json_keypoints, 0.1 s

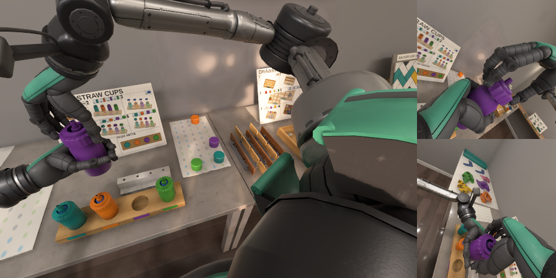R 410 -48 398, 0 3 -100, 81 59 2, 67, tips 15 6 124, 21 87 126, 4 88 125, -12 88 122, -28 89 109. L 395 -79 335, -66 -75 -6, -75 66 2, 11, tips 16 -27 122, 22 -59 123, 5 -49 122, -12 -55 120, -28 -70 108. Base. Head -44 42. Camera 66 -59 612, 52 -51 -68, -70 -72 1
{"right": {"points": [409.8, -51.2, 518.4, 374.9, -73.1, 397.6, 445.0, -21.9, 399.2], "thumb": [14.7, 5.8, 124.5], "index": [21.2, 87.3, 125.7], "middle": [4.3, 88.0, 125.5], "ring": [-12.3, 88.0, 121.8], "little": [-27.8, 89.4, 109.2]}, "left": {"points": [475.0, 10.4, 341.6, 383.7, -68.8, 335.2, 407.3, -89.6, 334.5], "thumb": [15.8, -27.2, 121.9], "index": [21.5, -58.8, 123.5], "middle": [5.1, -48.6, 122.0], "ring": [-12.0, -54.8, 120.1], "little": [-27.8, -70.0, 108.4]}, "base": [0.0, 0.0, 0.000], "head": [-0.773, 0.741]}

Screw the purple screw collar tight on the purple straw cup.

{"right": {"points": [410.4, -53.9, 518.2, 388.4, -87.6, 397.2, 430.2, -11.8, 399.4], "thumb": [14.3, 5.2, 124.5], "index": [21.2, 87.6, 125.7], "ring": [-12.3, 88.1, 121.8], "little": [-27.7, 88.8, 109.4]}, "left": {"points": [481.5, 4.5, 342.2, 385.9, -68.4, 335.8, 399.3, -83.2, 335.4], "thumb": [18.2, -52.8, 114.1], "index": [20.7, -47.2, 120.0], "middle": [4.4, -45.5, 120.2], "ring": [-11.7, -51.8, 119.0], "little": [-26.8, -68.0, 108.4]}, "base": [0.1, 0.0, 0.000], "head": [-0.771, 0.741]}
